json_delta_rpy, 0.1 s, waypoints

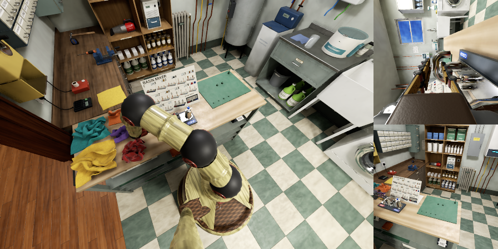R 493 57 147, 5 -100 -4, -1 4 -100, 31. Base. Camera 40 171 860, 46 -19 -87, -38 -93 1

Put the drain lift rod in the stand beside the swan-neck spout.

{"arm": {"position": {"x": -1.8, "y": 22.3, "z": 0.1}}, "base": {"forward": -0.1, "left": 0.6, "turn_left": 0.0}}
